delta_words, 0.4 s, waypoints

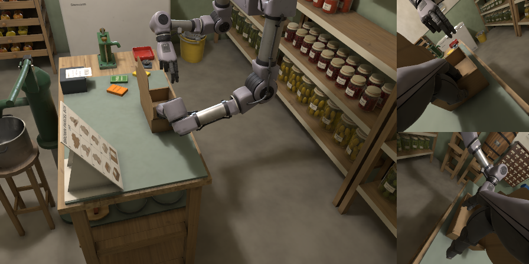R -75 770 1274, 2 100 3, 31 3 -95, 96, tips 15 -12 123, 26 105 124, 5 106 125, -11 40 66, -27 38 59. L -65 872 1048, -5 99 16, 29 17 -94, 4, tips 15 -42 123, 22 -61 125, 5 -61 124, -12 -43 55, -28 -40 51. Base. Camera 1726, 4 66 75, 100 -6 0

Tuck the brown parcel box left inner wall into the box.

R down 18t500500500i500500500m500500500r500500499l500500499 L right 1 down 4 tipaway 0 close 4t502485494i499510497m500507497r500500500l500500500 B500500500
